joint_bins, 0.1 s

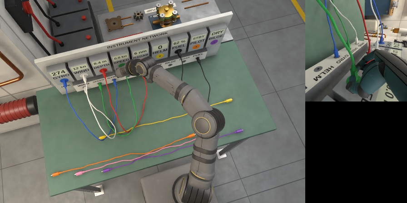R joints 34 48 63 78 -22 36 -94, 639 127 182, 67 -9 -74, -6 98 -17, 4, tips 15 26 91, 16 47 92, 6 37 53. Torso joints 580. Base. Camera 71 149 1181, 35 -10 -93, -29 -96 -1

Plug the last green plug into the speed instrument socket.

128 128 128 128 128 128 128 0 128 129 128 128 127 127 128 128 128 128 128 128 128
